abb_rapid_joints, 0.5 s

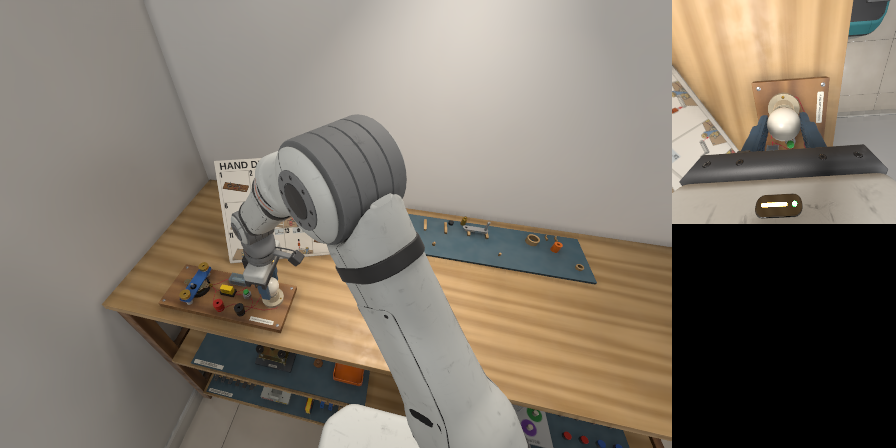R joints -53 37 103 0 40 141, 384 430 77, 0 0 -100, -100 -3 0, 44. Torso joints 556. Base. Camera 3 169 730, 69 16 -71, 23 -97 0
MoveAbsJ [-52.9,37.4,102.9,0.3,39.7,141.2], vmax, fine, tool0;
g_MoveTo 43.8;
Set_torso [556.2];
Set_base [0.0,0.0,0.0];

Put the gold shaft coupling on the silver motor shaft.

MoveAbsJ [-52.9,36.8,102.8,0.3,40.3,141.7], vmax, fine, tool0;
g_MoveTo 51.8;
